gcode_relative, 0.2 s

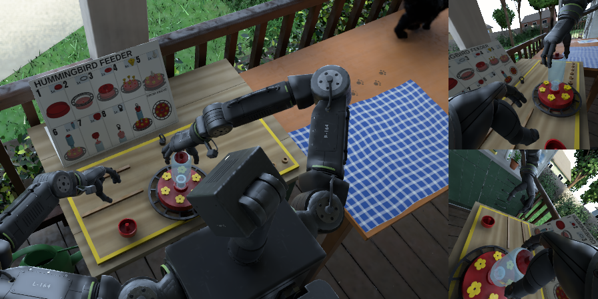R 456 -80 193, -3 -3 -100, 56 83 -5, 67, tips 12 -1 104, 20 79 105, 5 79 105, -8 34 55, -18 33 49. L 470 128 173, -32 -39 -87, -77 64 0, 50, tips 13 -8 104, 20 -71 105, 5 -70 105, -8 -34 55, -18 -33 50. Base. Camera -196 277 1281, 47 -36 -81, -51 -85 8

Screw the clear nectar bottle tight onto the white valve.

T1 G91 G1 X-0.1 Y-0.7 Z0.0 A0.1 B0.0 C20.4 S66.9
T1 M100 (ring) 0.0 -1.0 0.5
T2 G91 G1 X0.0 Y0.5 Z-0.1 A0.0 B0.0 C0.0 S49.9
